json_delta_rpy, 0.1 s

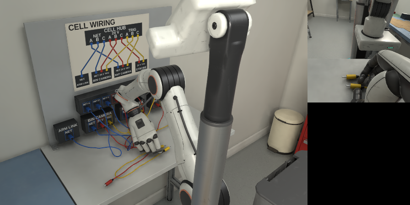R 471 -169 -2, -18 -38 -91, -91 42 0, 3, tips 25 49 154, 25 85 156, 9 62 105, -14 57 94, -30 56 85. Base. Camera -288 468 772, 69 -55 -47, -62 -79 1

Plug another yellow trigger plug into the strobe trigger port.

{"arm": {"grip": 0.00, "thumb": {"thumb_x": 0.2, "thumb_y": 2.0, "thumb_z": -0.6}, "index": {"index_x": 1.1, "index_y": -2.5, "index_z": 0.1}}}
